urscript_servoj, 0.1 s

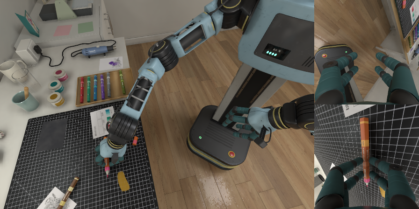R joints 58 36 -54 58 37 -71 -116, 666 -389 791, 38 -28 -88, -60 65 -47, 10, tips 19 -15 129, 19 12 129, -19 13 129, -19 -13 129. L joints 32 15 -45 123 -125 99 -18, 347 -52 887, -1 -53 -85, 1 -85 53, 40, tips 19 28 131, 19 -28 131, -19 -28 131, -19 28 131. Torso joints 630. Camera 691 -136 1378, -47 -32 -82, -54 84 -2
servoj([1.0119, 0.6204, -0.9392, 1.0044, 0.6541, -1.2434, -2.0305]) # right
rq_move(231) # right
set_thumb([0.019, -0.015, 0.129]) # right
set_index([0.019, 0.012, 0.129]) # right
set_middle([-0.019, 0.013, 0.129]) # right
set_ring([-0.019, -0.013, 0.129]) # right
servoj([0.5507, 0.2576, -0.7800, 2.1462, -2.1767, 1.7320, -0.3115]) # left
rq_move(164) # left
set_thumb([0.019, 0.028, 0.131]) # left
set_index([0.019, -0.028, 0.131]) # left
set_middle([-0.019, -0.028, 0.131]) # left
set_ring([-0.019, 0.028, 0.131]) # left
set_torso([0.630])

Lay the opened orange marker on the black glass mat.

servoj([1.0064, 0.6194, -0.9415, 1.0054, 0.6484, -1.2356, -2.0244]) # right
rq_move(255) # right
set_thumb([0.019, -0.012, 0.128]) # right
set_index([0.019, 0.005, 0.127]) # right
set_middle([-0.019, 0.005, 0.126]) # right
set_ring([-0.019, -0.004, 0.126]) # right
